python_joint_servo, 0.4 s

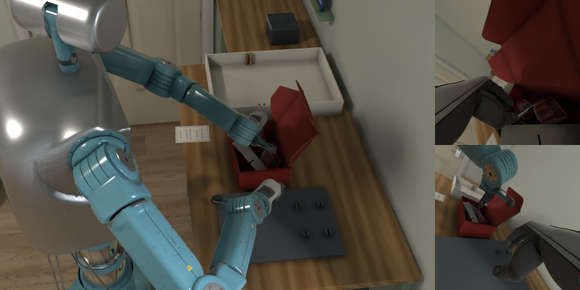R joints 36 64 -62 121 28 -33 44, 435 -196 944, 18 20 -96, 85 46 26, 48, tips 15 15 124, 21 78 125, 4 78 125. L joints 58 -3 -77 62 6 -105 106, 535 66 906, 10 21 -97, -66 -72 -22, 14, tips 15 -32 124, 21 -61 126, 4 -61 125. Torso joints 389. Base. Camera -10 -899 2049, 27 63 -73, 92 -38 1
right.servo_j([0.627, 1.122, -1.078, 2.113, 0.487, -0.574, 0.765])
right.gripper.move(0.048)
right.move_thumb(0.015, 0.015, 0.124)
right.move_index(0.021, 0.078, 0.125)
right.move_middle(0.004, 0.078, 0.125)
left.servo_j([1.010, -0.055, -1.351, 1.083, 0.097, -1.831, 1.842])
left.gripper.move(0.014)
left.move_thumb(0.015, -0.032, 0.124)
left.move_index(0.021, -0.061, 0.126)
left.move_middle(0.004, -0.061, 0.125)
torso.move(0.389)
base.move(0.000, 0.000, 0.000)

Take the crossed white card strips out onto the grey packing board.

right.servo_j([0.626, 1.122, -1.078, 2.113, 0.485, -0.573, 0.766])
left.servo_j([1.039, -0.065, -1.465, 0.998, 0.197, -1.747, 1.919])
left.move_index(0.021, -0.062, 0.126)
left.move_middle(0.004, -0.061, 0.126)
